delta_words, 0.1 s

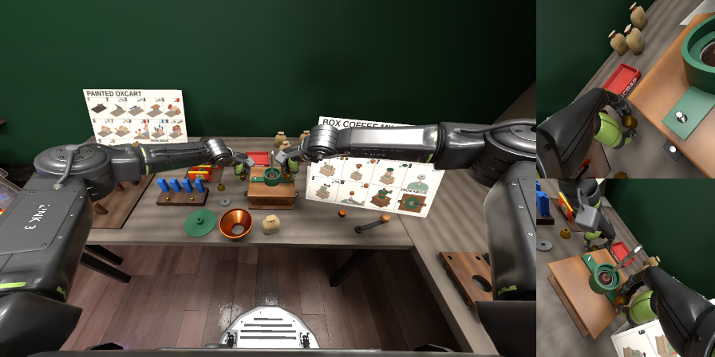R 73 442 438, 1 100 0, -42 0 91, 16, tips 16 31 124, 24 62 125, 6 62 126, -10 41 57, -21 40 52. L -107 534 523, 0 100 0, -34 0 -94, 29, tips 15 -25 124, 24 -69 125, 7 -69 125, -10 -40 66, -21 -39 60. Base. Head 0 47. Camera 558, 0 73 69, 100 0 0

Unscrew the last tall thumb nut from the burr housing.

R right 1 up 2 away 1 ccw 13 close 15t498516495i499493498m500491496r499501499l500500500 L right 0 close 1t500500500i500500500m500501500r500500500l500500500 B500500500
